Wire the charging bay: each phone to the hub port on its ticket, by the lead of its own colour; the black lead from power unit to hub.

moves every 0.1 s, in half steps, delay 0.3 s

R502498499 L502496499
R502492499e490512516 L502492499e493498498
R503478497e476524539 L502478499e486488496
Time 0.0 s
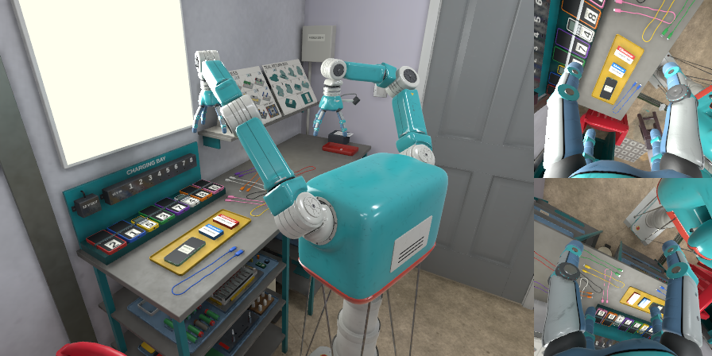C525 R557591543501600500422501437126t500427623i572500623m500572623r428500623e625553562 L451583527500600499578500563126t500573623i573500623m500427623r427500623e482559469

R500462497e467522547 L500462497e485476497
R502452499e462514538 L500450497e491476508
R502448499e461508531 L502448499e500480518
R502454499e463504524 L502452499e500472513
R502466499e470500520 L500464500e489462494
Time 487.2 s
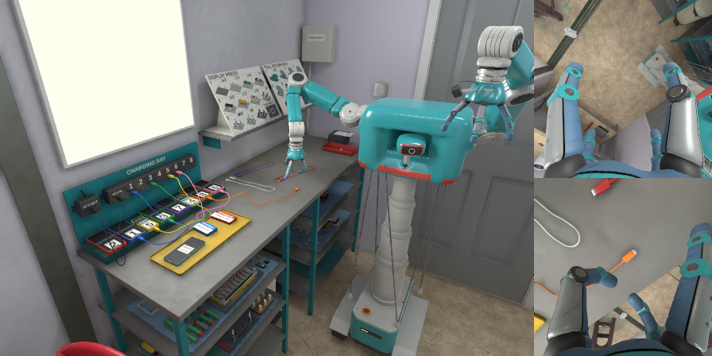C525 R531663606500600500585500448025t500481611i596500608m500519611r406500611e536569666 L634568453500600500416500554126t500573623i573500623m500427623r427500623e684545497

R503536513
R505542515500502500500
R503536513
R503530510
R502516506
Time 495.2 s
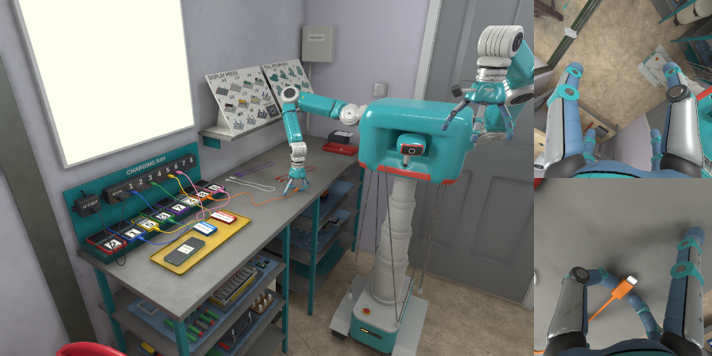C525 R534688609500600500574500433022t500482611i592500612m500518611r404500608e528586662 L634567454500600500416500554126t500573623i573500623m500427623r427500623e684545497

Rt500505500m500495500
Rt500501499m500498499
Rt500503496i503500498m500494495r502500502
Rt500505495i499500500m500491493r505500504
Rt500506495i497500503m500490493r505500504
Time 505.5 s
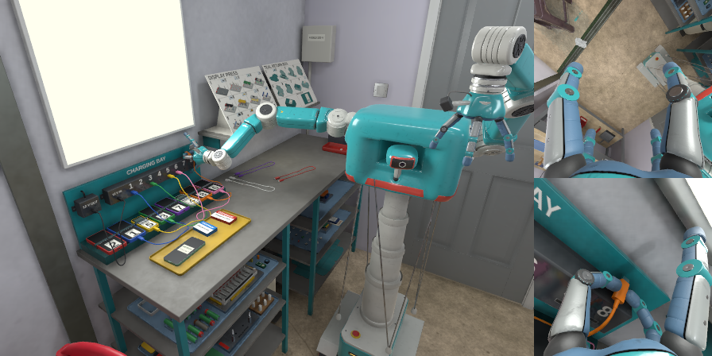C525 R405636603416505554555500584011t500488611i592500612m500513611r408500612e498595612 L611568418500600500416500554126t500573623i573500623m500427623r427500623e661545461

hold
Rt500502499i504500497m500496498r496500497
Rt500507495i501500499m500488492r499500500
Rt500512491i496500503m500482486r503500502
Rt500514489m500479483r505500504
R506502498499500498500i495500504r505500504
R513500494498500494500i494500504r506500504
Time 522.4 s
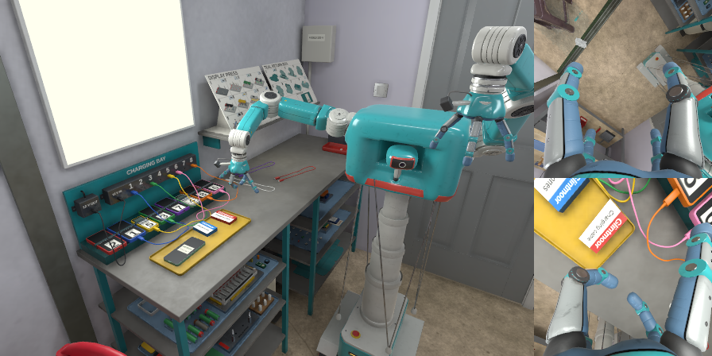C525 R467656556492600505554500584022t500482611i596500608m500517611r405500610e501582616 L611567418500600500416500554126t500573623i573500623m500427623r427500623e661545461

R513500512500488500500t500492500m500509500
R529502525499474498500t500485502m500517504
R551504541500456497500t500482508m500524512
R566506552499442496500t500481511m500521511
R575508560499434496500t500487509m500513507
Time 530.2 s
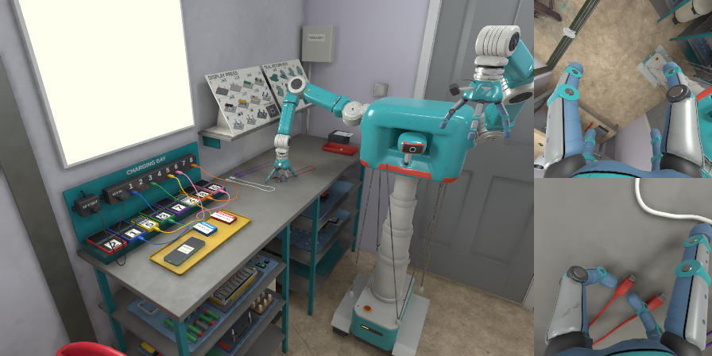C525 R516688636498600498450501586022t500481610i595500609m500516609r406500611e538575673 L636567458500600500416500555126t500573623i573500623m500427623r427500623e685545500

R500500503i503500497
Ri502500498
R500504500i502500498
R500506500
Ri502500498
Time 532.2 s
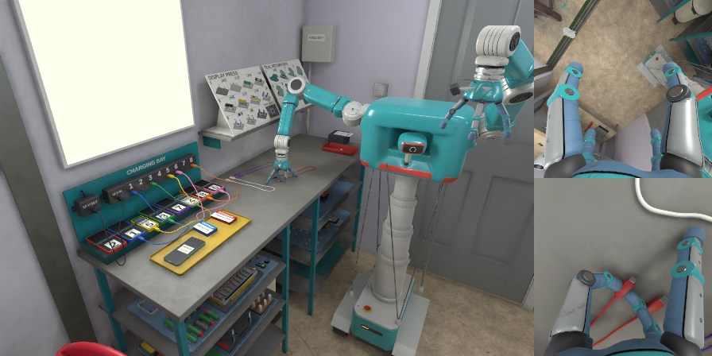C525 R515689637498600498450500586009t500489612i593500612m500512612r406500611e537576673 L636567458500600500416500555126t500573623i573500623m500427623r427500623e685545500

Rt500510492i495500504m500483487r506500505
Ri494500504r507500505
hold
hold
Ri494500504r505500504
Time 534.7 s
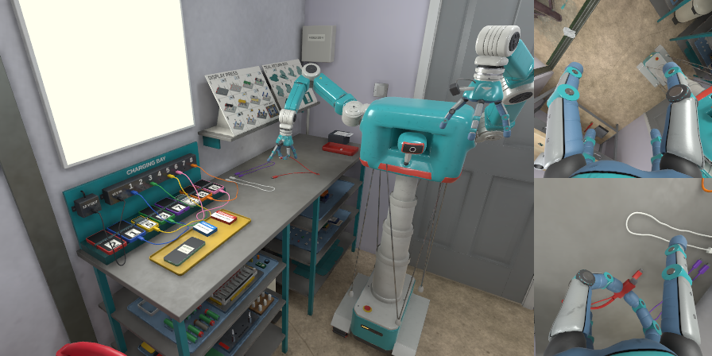C525 R517650629486599497451496587007t500490610i581500620m500511610r421500620e556560684 L636567458500600500416500555126t500573623i573500623m500427623r427500623e685545500

R506340452485498544500e509518516
R509344450482498544500e487524509
R512348450481496543500e478510495
R518354450479494540500e471502485
R524362451476494536500e465500477
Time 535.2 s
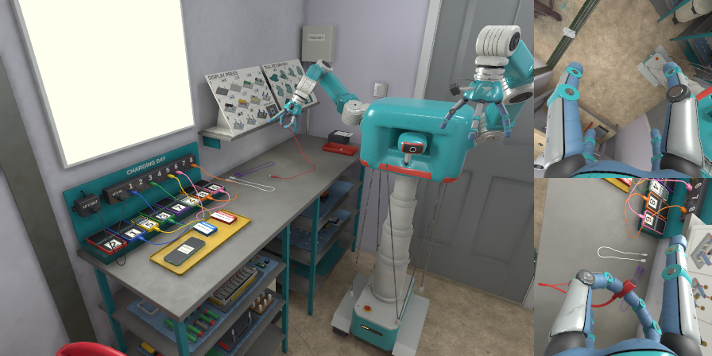C525 R517606616447584489457484589007t500490610i581500620m500511610r422500621e568558690 L636567458500600500416500555126t500573623i573500623m500427623r427500623e685545500

R529374451474492531500
R533386453472490526500
R534398457474490522500
R534412460476492518500e474484467
R529428467479494515500
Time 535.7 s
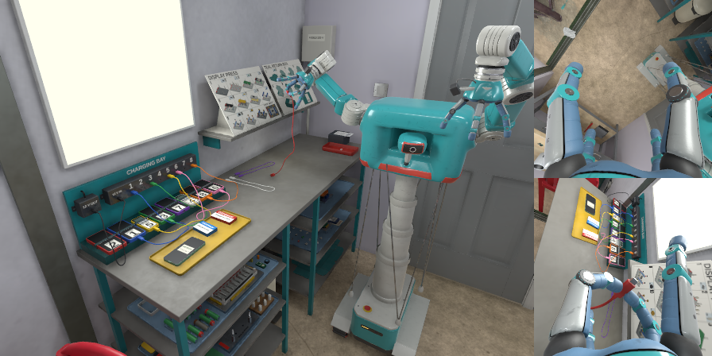C525 R522567601422556471457488590007t500490610i581500620m500511610r422500621e559560686 L636568458500600500416500555126t500573623i573500623m500427623r427500623e685545500

R524446476484494512500 L501496502
R518464487490496506500
R507484496495498504500
hold
hold
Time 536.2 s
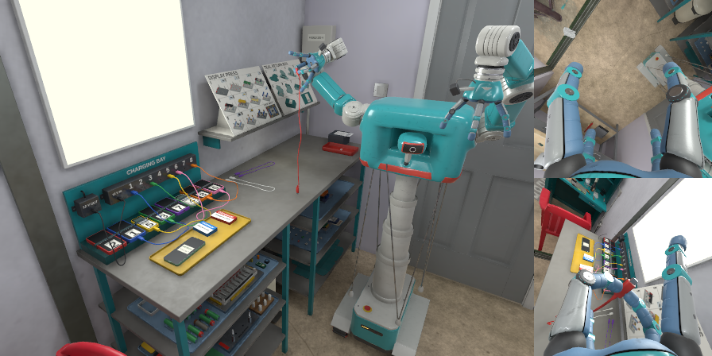C525 R529545591418536456452499588007t500490610i581500620m500511610r422500621e556555679 L636567458500600500416500555126t500573623i573500623m500427623r427500623e685545500

hold
hold
hold
R500498503
hold
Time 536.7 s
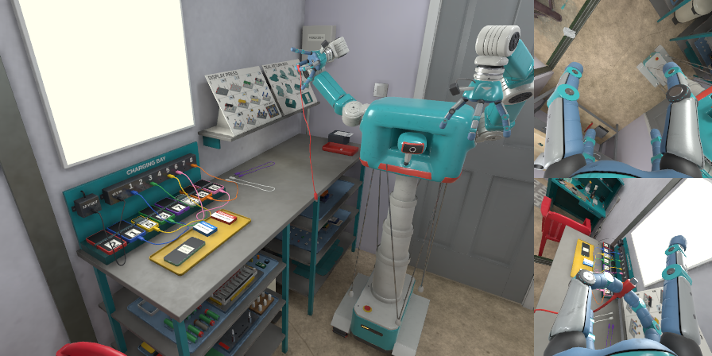C525 R530543590418533454452500587007t500490610i581500620m500511610r422500621e557554679 L636567458500600500416500555126t500573623i573500623m500427623r427500623e685545500

hold
hold
hold
hold
hold
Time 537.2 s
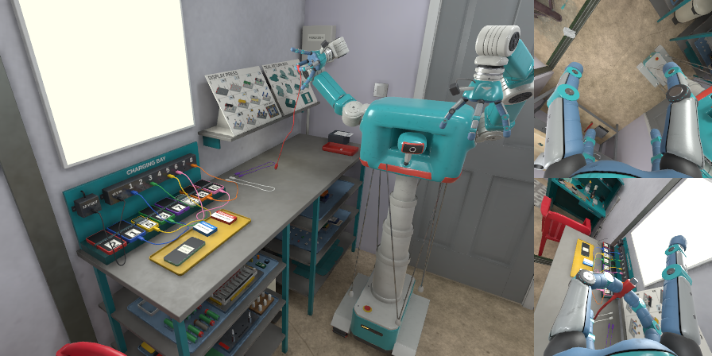C525 R530543591418533454452500587007t500490610i581500620m500511610r422500621e556554679 L636567458500600500416500555126t500573623i573500623m500427623r427500623e685545500

hold
hold
hold
hold
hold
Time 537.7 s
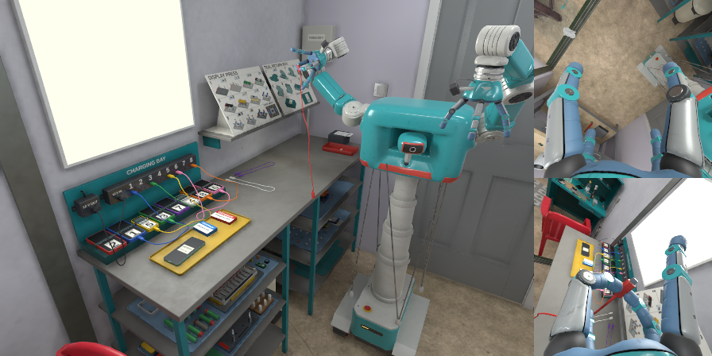C525 R530543590418533454452500587007t500490610i581500620m500511610r422500621e556554679 L636567458500600500416500555126t500573623i573500623m500427623r427500623e685545500

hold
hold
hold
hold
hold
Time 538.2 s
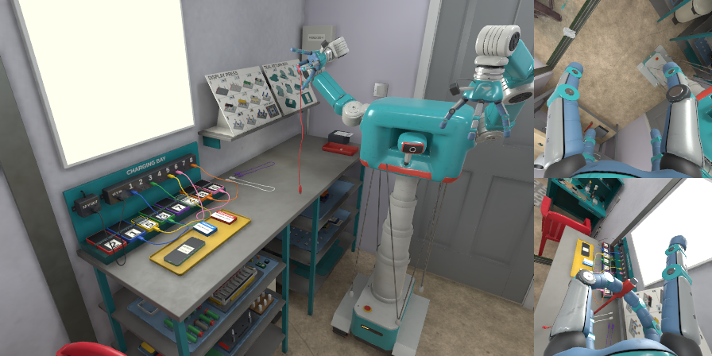C525 R530543590418533454452500587007t500490610i581500620m500511610r422500621e556554679 L636567458500600500416500555126t500573623i573500623m500427623r427500623e685545500

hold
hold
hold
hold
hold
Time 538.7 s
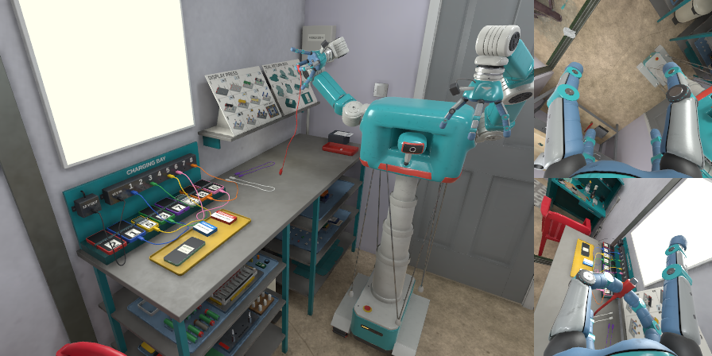C525 R530543590418533454452500587007t500490610i581500620m500511610r422500621e556554679 L636567458500600500416500555126t500573623i573500623m500427623r427500623e685545500

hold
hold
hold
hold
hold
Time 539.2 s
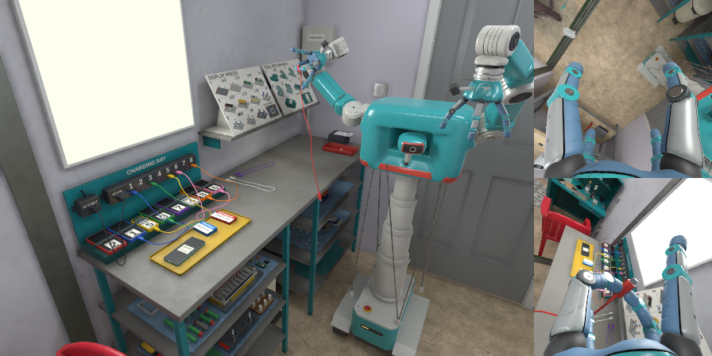C525 R530543590418533454452500587007t500490610i581500620m500511610r422500621e556554679 L636567458500600500416500555126t500573623i573500623m500427623r427500623e685545500

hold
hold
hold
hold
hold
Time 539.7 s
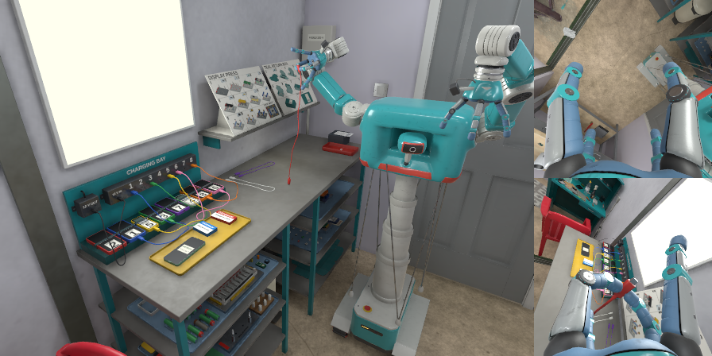C525 R530543590418533454452500587007t500490610i581500620m500511610r422500621e556554679 L636567458500600500416500555126t500573623i573500623m500427623r427500623e685545500

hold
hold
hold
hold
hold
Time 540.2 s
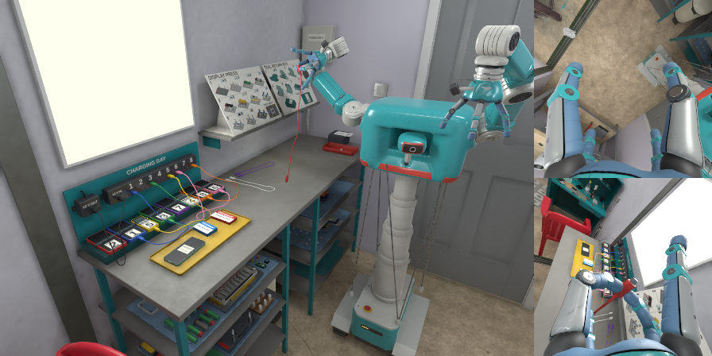C525 R530543590418533454452500587007t500490610i581500620m500511610r422500621e556554679 L636567458500600500416500555126t500573623i573500623m500427623r427500623e685545500

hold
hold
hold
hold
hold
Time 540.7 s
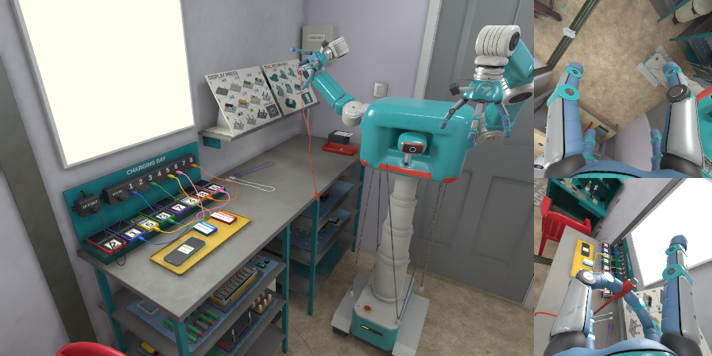C525 R530543590418533454452500587007t500490610i581500620m500511610r422500621e556554679 L636567458500600500416500555126t500573623i573500623m500427623r427500623e685545500

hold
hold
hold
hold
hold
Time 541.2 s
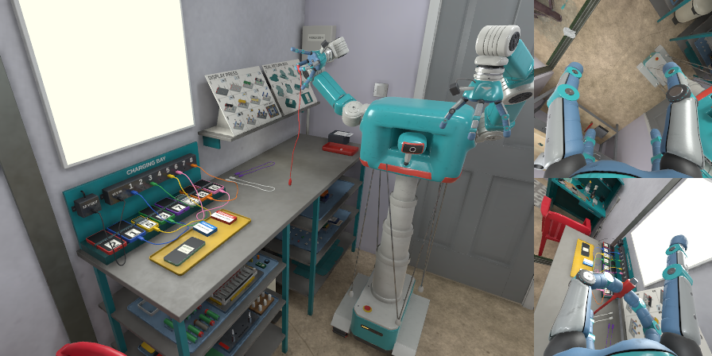C525 R530543590418533454452500587007t500490610i581500620m500511610r422500621e556554679 L636567458500600500416500555126t500573623i573500623m500427623r427500623e685545500

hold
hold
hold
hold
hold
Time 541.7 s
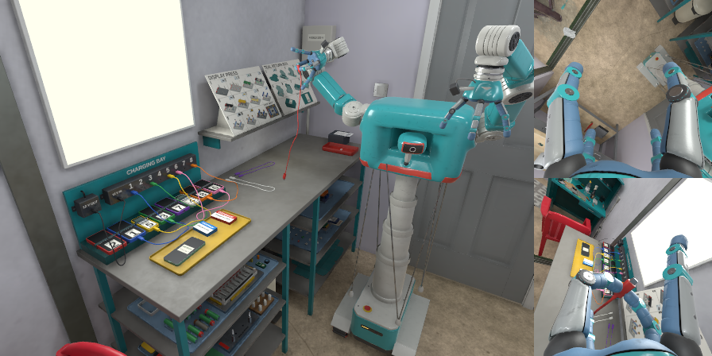C525 R530543590418533454452500587007t500490610i581500620m500510610r422500621e556554679 L636567458500600500416500555126t500573623i573500623m500427623r427500623e685545500

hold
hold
L501498502
hold
hold
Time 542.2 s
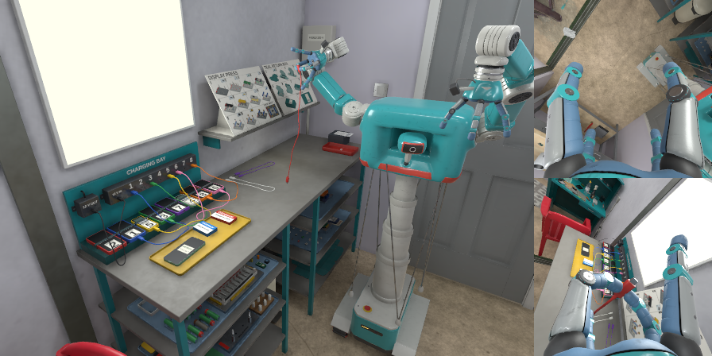C525 R530543590418533454452500587007t500490610i581500620m500511610r422500621e556554679 L636567458500600500416500555126t500573623i573500623m500427623r427500623e685545500

hold
hold
hold
hold
hold
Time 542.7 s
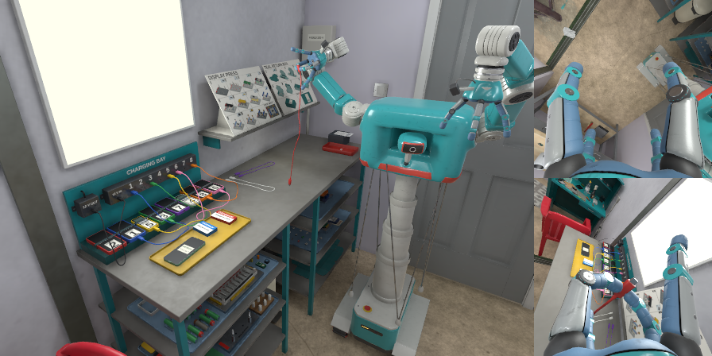C525 R530543591418533454452500587007t500490610i582500620m500510610r422500621e556554679 L636567458500600500416500555126t500573623i573500623m500427623r427500623e685545500

hold
hold
hold
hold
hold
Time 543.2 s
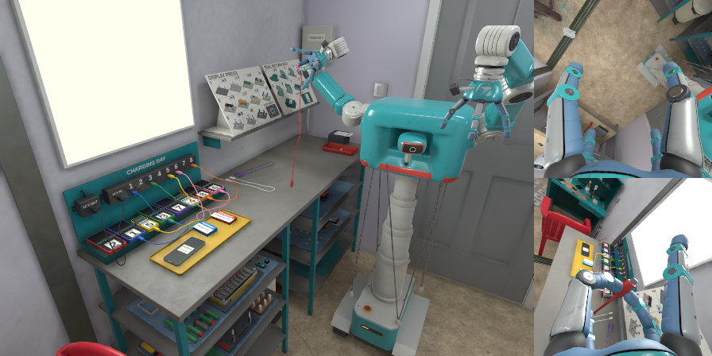C525 R530543591418533454452500587007t500490610i582500620m500510610r422500621e556554679 L636567458500600500416500555126t500573623i573500623m500427623r427500623e685545500

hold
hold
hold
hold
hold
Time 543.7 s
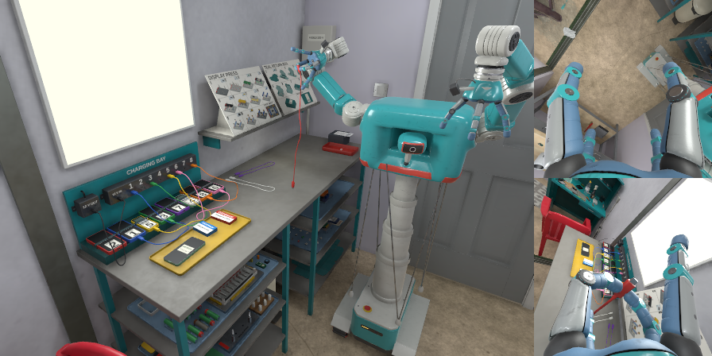C525 R530543591418533454452500587007t500490610i582500619m500511610r422500621e556554679 L636567458500600500416500555126t500573623i573500623m500427623r427500623e685545500

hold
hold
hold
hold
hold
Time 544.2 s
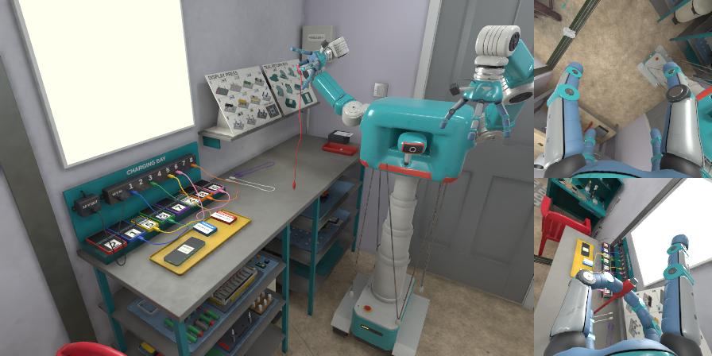C525 R530543591418533454452500587007t500490610i582500619m500510610r422500621e556554679 L636567458500600500416500555126t500573623i573500623m500427623r427500623e685545500

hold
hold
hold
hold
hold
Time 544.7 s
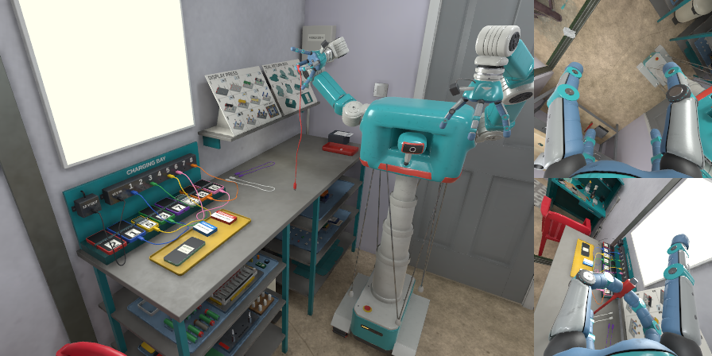C525 R530543591418533454452500587007t500490610i582500619m500510610r422500621e556554679 L636567458500600500416500555126t500573623i573500623m500427623r427500623e685545500

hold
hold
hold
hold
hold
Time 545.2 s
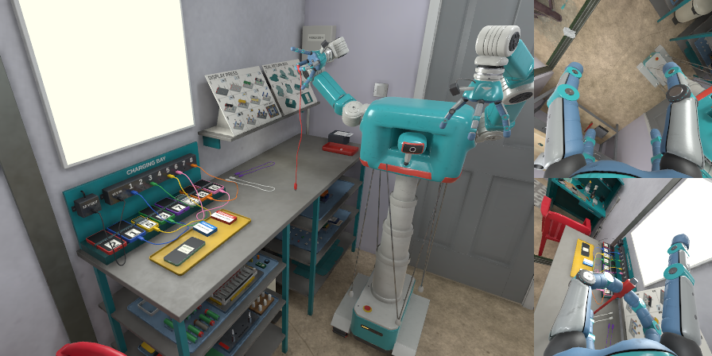C525 R530543591418533454452500587007t500490610i583500619m500510610r422500621e556554679 L636567458500600500416500555126t500573623i573500623m500427623r427500623e685545500

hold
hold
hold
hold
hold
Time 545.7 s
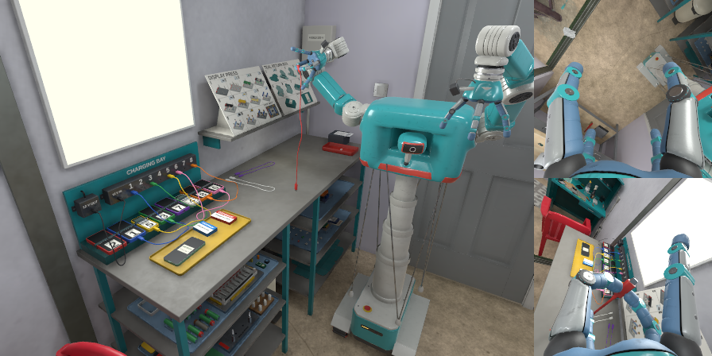C525 R530543591418533454452500587007t500490610i583500619m500510610r422500621e556554679 L636567458500600500416500555126t500573623i573500623m500427623r427500623e685545500

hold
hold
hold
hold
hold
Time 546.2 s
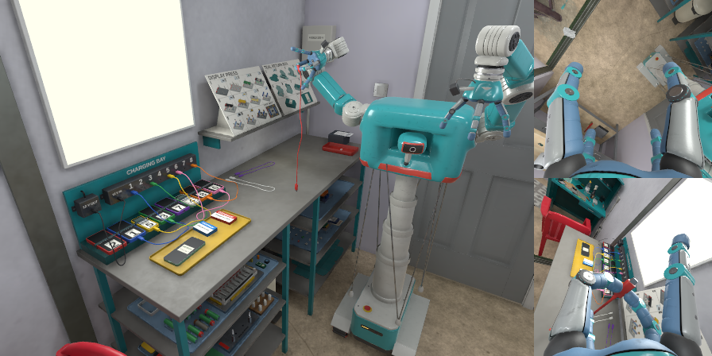C525 R530543591418533454452500587007t500490610i583500619m500510610r422500621e556554679 L636567458500600500416500555126t500573623i573500623m500427623r427500623e685545500

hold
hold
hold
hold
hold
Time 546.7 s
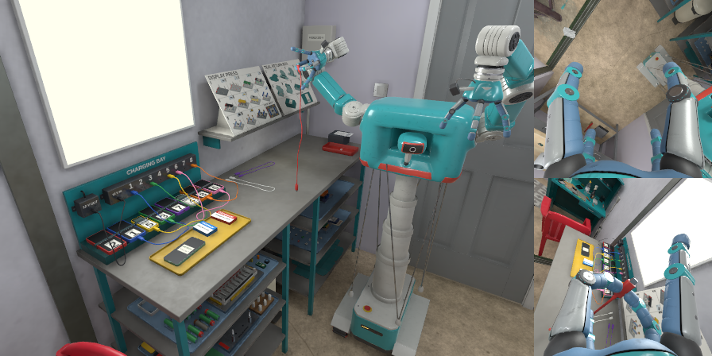C525 R530543591418533454452500587007t500490610i583500619m500510610r422500621e556554679 L636567458500600500416500555126t500573623i573500623m500427623r427500623e685545500

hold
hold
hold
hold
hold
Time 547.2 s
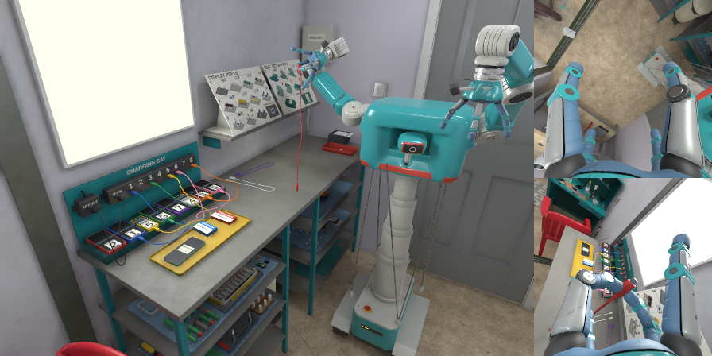C525 R530543591418533454452500587007t500490610i583500619m500510610r422500621e556554679 L636567458500600500416500555126t500573623i573500623m500427623r427500623e685545500

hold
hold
B503500500
B511500500
B521500500
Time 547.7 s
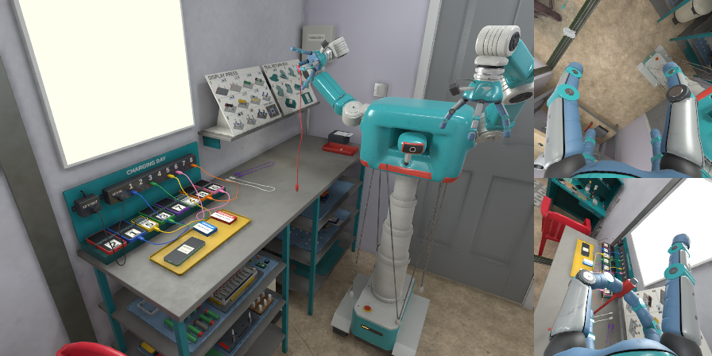C525 R530543591418533454452500587007t500490610i583500619m500510610r422500621e556554679 L636567458500600500416500555126t500573623i573500623m500427623r427500623e685545500

R496500493 B529500500
B537500500
B544500500
B551500499
B557500499
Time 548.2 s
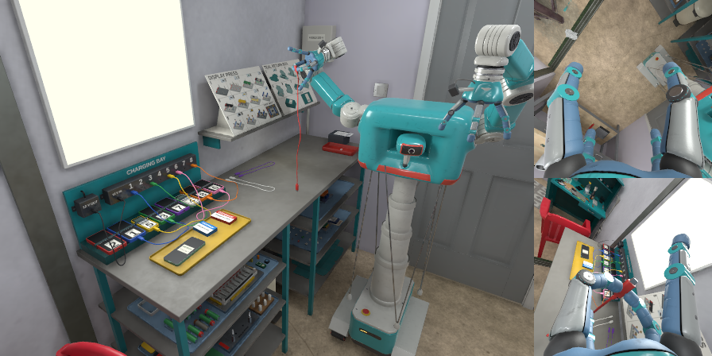C525 R526543584418533454451500587007t500490610i583500619m500510610r422500621e552554672 L631567451500600500416500555126t500573623i573500623m500427623r427500623e681545493

B562500499
B566500500
B567500500
B568500500
B570500500
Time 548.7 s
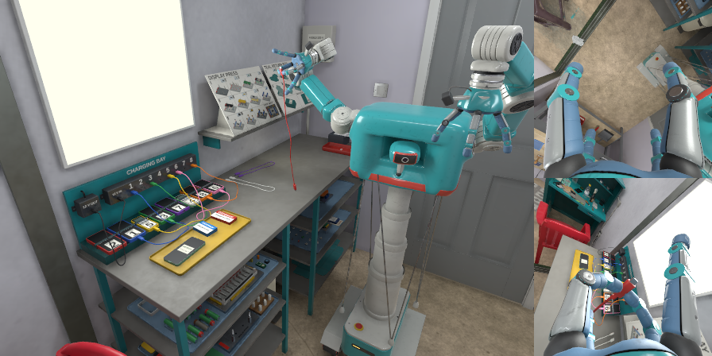C525 R510543559418533454451500587007t500490610i583500619m500510610r422500621e536554647 L615567427500600500416500555126t500573623i573500623m500427623r427500623e665545469

B567500500
B565500500
B562500500
B557500500
B550500500
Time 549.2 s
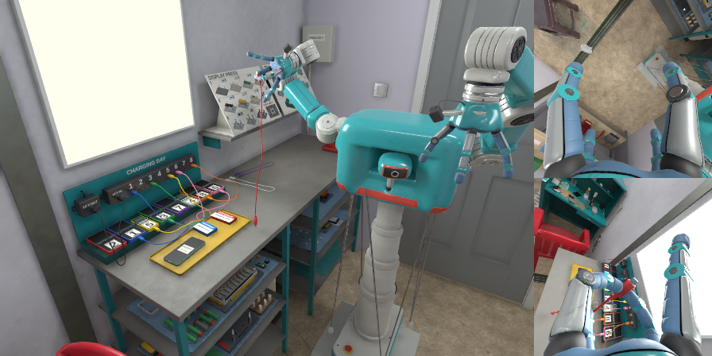C525 R489543527418533454451500587007t500490610i583500619m500510610r422500621e515554616 L595568395500600500416500555126t500573623i573500623m500427623r427500623e645545438

B543500500
B536500500
B528500500
B518500500
B510500500
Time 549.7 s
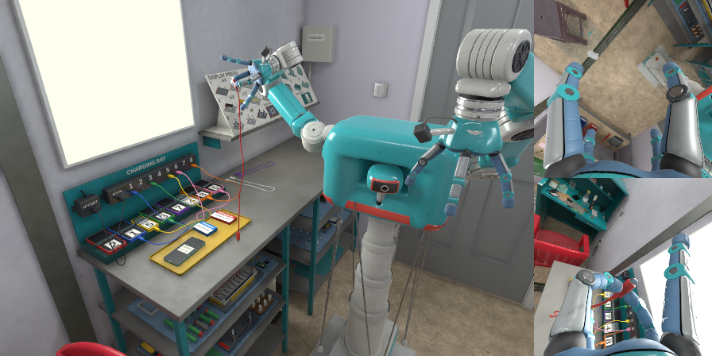C525 R473543502418533454451500587007t500490610i583500619m500510610r422500621e499554591 L579568370500600501416500555126t500573623i573500623m500427623r427500623e629545413

hold
hold
hold
hold
hold
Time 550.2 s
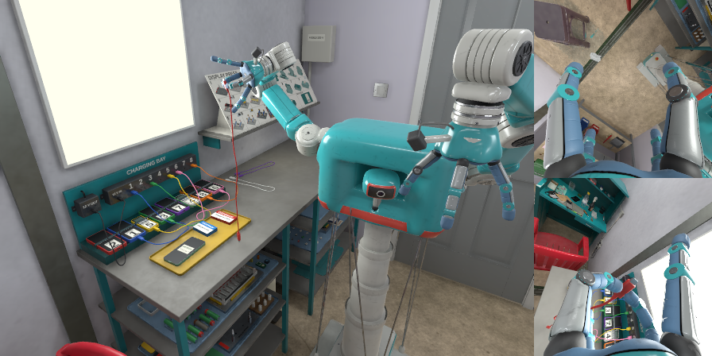C525 R468543495418533454452500587007t500490610i583500619m500510610r422500621e494554584 L574568363500600500416500555126t500573623i573500623m500427623r427500623e624545405

hold
hold
hold
hold
hold
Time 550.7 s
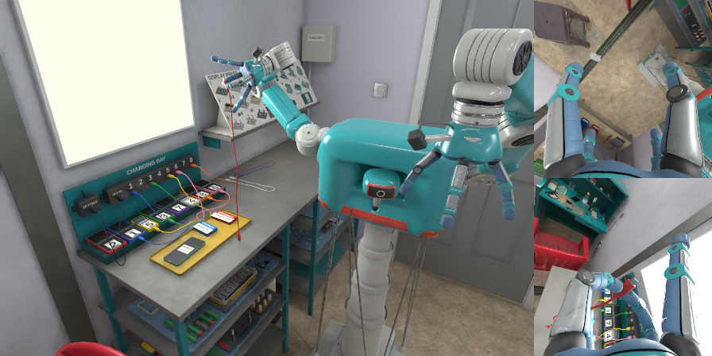C525 R468543495418533454451500587007t500490610i583500619m500510610r422500621e495554584 L574567363500600500416500555126t500573623i573500623m500427623r427500623e624545405

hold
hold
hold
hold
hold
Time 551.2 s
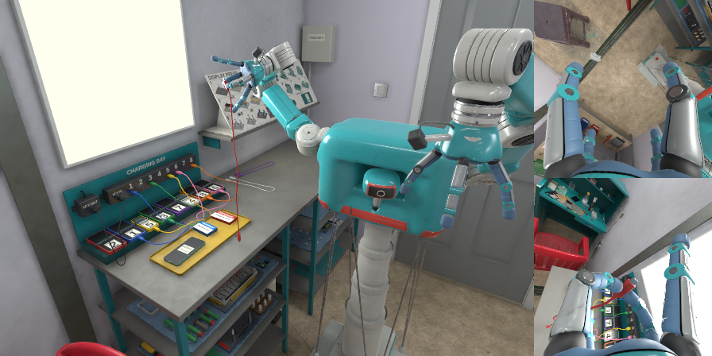C525 R468543495418533454451500587007t500490610i583500619m500510610r422500621e495554584 L574567363500600500416500555126t500573623i573500623m500427623r427500623e624545405

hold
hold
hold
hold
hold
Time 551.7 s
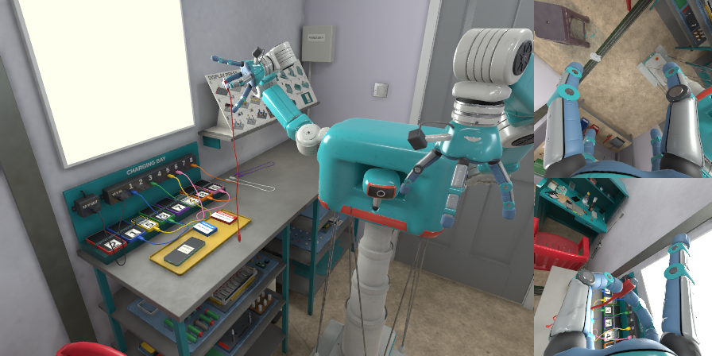C525 R468543495418533454451500587007t500490610i583500619m500510610r422500621e495554584 L574567363500600500416500555126t500573623i573500623m500427623r427500623e624545405

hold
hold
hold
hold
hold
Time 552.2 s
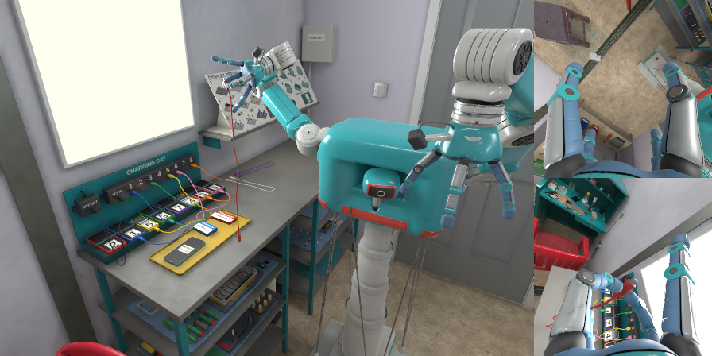C525 R468543495418533454451500587007t500490610i583500619m500510610r422500621e495554584 L574567363500600500416500555126t500573623i573500623m500427623r427500623e624545405

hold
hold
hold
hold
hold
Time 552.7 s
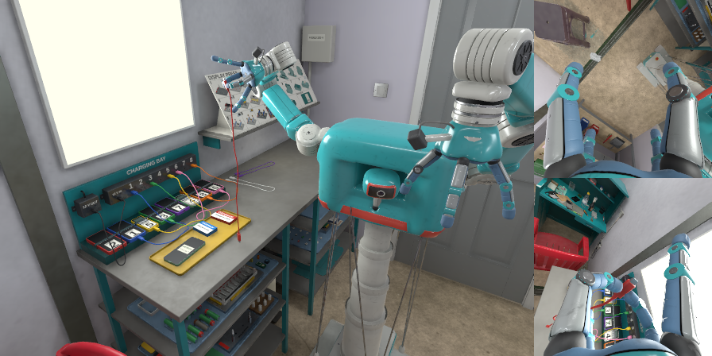C525 R468543495418533454451500587007t500490610i583500619m500510610r422500621e495554584 L574567363500600500416500555126t500573623i573500623m500427623r427500623e624545405

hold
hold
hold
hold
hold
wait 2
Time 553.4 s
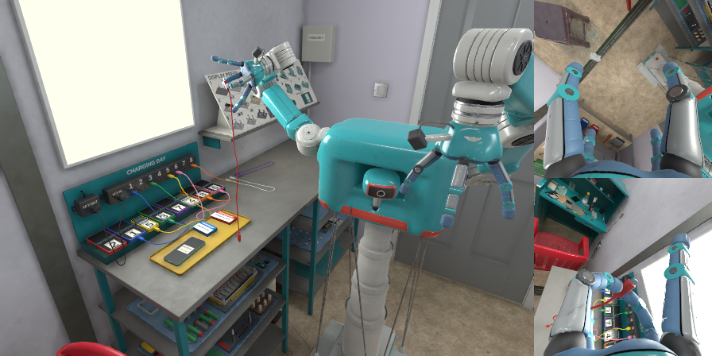C525 R468543495418533454452500587007t500490610i583500619m500510610r422500621e495554584 L574567363500600500416500555126t500573623i573500623m500427623r427500623e624545405

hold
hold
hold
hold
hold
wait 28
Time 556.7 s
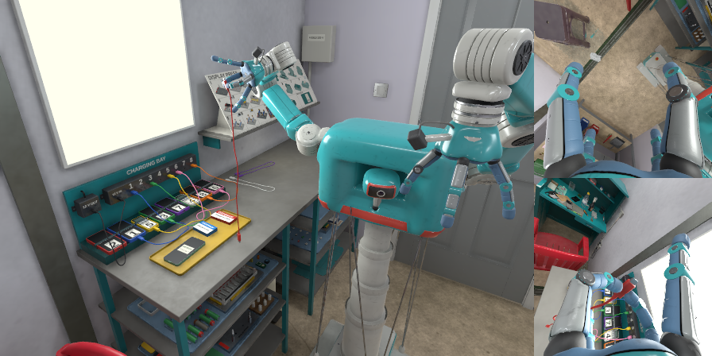C525 R468543495418533454451500587007t500490610i583500619m500510610r422500621e495554584 L574567363500600500416500555126t500573623i573500623m500427623r427500623e624545405

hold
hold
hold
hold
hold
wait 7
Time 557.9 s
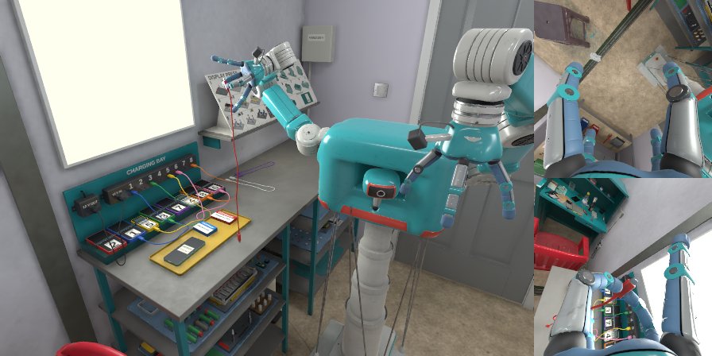C525 R468543495418533454451500587007t500490610i583500619m500510610r422500621e495554584 L574567363500600500416500555126t500573623i573500623m500427623r427500623e624545405

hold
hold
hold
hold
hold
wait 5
